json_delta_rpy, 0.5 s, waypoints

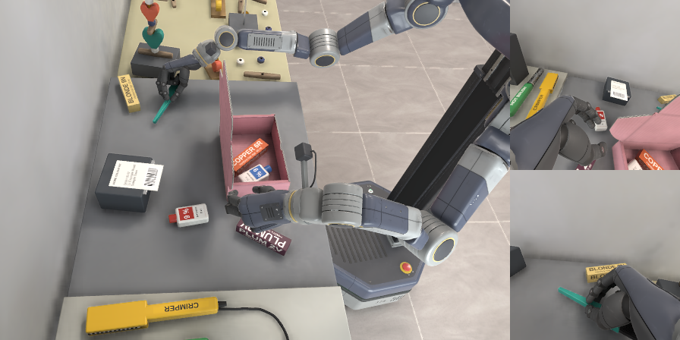R 756 -269 38, 34 51 -79, 92 -35 17, 4, tips 17 36 124, 23 51 124, 6 60 126, -10 40 62, -21 40 56. L 634 189 179, 4 -72 -70, -98 -17 12, 30, tips 15 -24 125, 24 -69 125, 7 -70 126, -10 -40 66, -21 -39 59. Base. Camera 788 624 888, -21 -56 -80, -97 22 10

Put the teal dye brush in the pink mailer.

{"right": {"position": {"x": 0.2, "y": -0.6, "z": 20.5}, "grip": 0.00, "thumb": {"thumb_x": -2.0, "thumb_y": 5.0, "thumb_z": -2.0}, "index": {"index_x": 0.4, "index_y": 0.4, "index_z": 0.4}, "middle": {"middle_x": -0.1, "middle_y": -6.4, "middle_z": -2.5}, "ring": {"ring_x": 0.1, "ring_y": 0.9, "ring_z": -5.3}, "little": {"little_x": -0.4, "little_y": 1.0, "little_z": -3.8}}, "left": {"position": {"x": -0.1, "y": 0.3, "z": -0.1}, "rotation": {"roll": -0.1, "pitch": 0.0, "yaw": 0.0}, "thumb": {"thumb_x": 0.1, "thumb_y": 0.8, "thumb_z": 0.0}, "index": {"index_x": -0.4, "index_y": -0.2, "index_z": 0.5}, "middle": {"middle_x": 0.0, "middle_y": -0.1, "middle_z": 0.0}, "ring": {"ring_x": 0.0, "ring_y": 0.0, "ring_z": -0.4}, "little": {"little_x": 0.3, "little_y": 0.0, "little_z": 0.0}}, "base": {"forward": 0.0, "left": 0.1, "turn_left": 0.0}}
